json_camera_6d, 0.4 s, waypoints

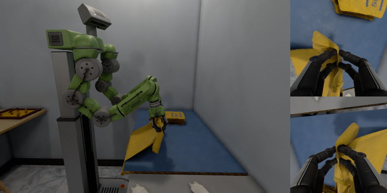R 94 194 860, 25 94 22, -97 23 9, 0, tips 18 -9 146, 18 3 144, -18 7 147, -18 -9 147. L 103 126 1138, 24 94 22, 97 -23 -9, 0, tips 18 6 146, 18 -8 146, -18 -6 147, -18 6 143. Base. Camera 563, -1 -97 -24
{"right": {"position": [0.094, 0.194, 0.860], "rotation": [-0.033, 0.235, -0.971, -0.969, 0.232, 0.089], "gripper": 0.000, "thumb": [0.018, -0.009, 0.146], "index": [0.018, 0.003, 0.144], "middle": [-0.018, 0.007, 0.147], "ring": [-0.018, -0.009, 0.147]}, "left": {"position": [0.103, 0.126, 1.138], "rotation": [0.034, -0.239, 0.970, 0.969, -0.230, -0.091], "gripper": 0.000, "thumb": [0.018, 0.006, 0.146], "index": [0.018, -0.008, 0.146], "middle": [-0.018, -0.006, 0.147], "ring": [-0.018, 0.006, 0.143]}, "base": [0.000, 0.000, 0.000]}

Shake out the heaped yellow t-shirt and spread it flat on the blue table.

{"right": {"position": [0.092, 0.193, 0.860], "rotation": [-0.033, 0.235, -0.972, -0.968, 0.234, 0.090], "gripper": 0.000, "thumb": [0.018, 0.037, 0.109], "index": [0.018, -0.049, 0.089], "middle": [-0.018, -0.049, 0.086], "ring": [-0.018, 0.049, 0.085]}, "left": {"position": [0.100, 0.124, 1.137], "rotation": [0.034, -0.240, 0.970, 0.969, -0.231, -0.091], "gripper": 0.000, "thumb": [0.018, -0.036, 0.110], "index": [0.018, 0.046, 0.089], "middle": [-0.018, 0.048, 0.086], "ring": [-0.018, -0.045, 0.093]}, "base": [0.009, 0.000, 0.000]}
